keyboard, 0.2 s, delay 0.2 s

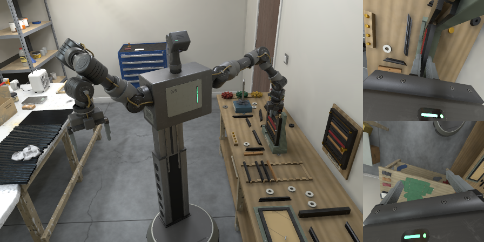R -354 551 842, 0 100 0, 86 0 50, 110. L 620 1000 1783, 0 98 21, 100 0 1, 13. Base. Camera 2001, -2 49 87, 100 5 0

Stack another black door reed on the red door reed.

L> f8 x13
